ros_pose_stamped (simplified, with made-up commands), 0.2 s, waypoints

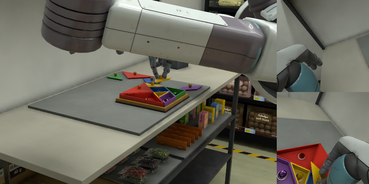R 452 -570 122, -3 5 -100, 95 32 -2, 2, tips 21 40 153, 24 71 155, 9 55 79. L 597 -63 325, 0 0 -100, -100 0 0, 119, tips 22 14 152, 30 -130 154, 6 -130 154. Camera 280 1070 549, 15 -94 -30, -99 -17 2
right_pose: {position: {x: 0.4521, y: -0.5700, z: 0.1224}, orientation: {x: -0.584, y: -0.811, z: -0.011, w: 0.029}}
right_gripper: {position: 0.0024}
right_thumb: {thumb_x: 0.0214, thumb_y: 0.0404, thumb_z: 0.1528}
right_index: {index_x: 0.0241, index_y: 0.0715, index_z: 0.1554}
right_middle: {middle_x: 0.0090, middle_y: 0.0549, middle_z: 0.0788}
left_pose: {position: {x: 0.5968, y: -0.0630, z: 0.3253}, orientation: {x: 0.707, y: -0.707, z: -0.002, w: 0.002}}
left_gripper: {position: 0.1190}
left_thumb: {thumb_x: 0.0215, thumb_y: 0.0136, thumb_z: 0.1519}
left_index: {index_x: 0.0299, index_y: -0.1296, index_z: 0.1536}
left_middle: {middle_x: 0.0058, middle_y: -0.1302, middle_z: 0.1545}

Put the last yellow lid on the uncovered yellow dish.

right_pose: {position: {x: 0.4473, y: -0.5440, z: 0.1164}, orientation: {x: -0.511, y: -0.859, z: -0.009, w: 0.038}}
right_gripper: {position: 0.0000}
right_thumb: {thumb_x: 0.0223, thumb_y: 0.0473, thumb_z: 0.1509}
right_index: {index_x: 0.0252, index_y: 0.0642, index_z: 0.1533}
right_middle: {middle_x: 0.0089, middle_y: 0.0549, middle_z: 0.0787}
left_pose: {position: {x: 0.5969, y: -0.0628, z: 0.3252}, orientation: {x: 0.707, y: -0.707, z: -0.001, w: 0.002}}
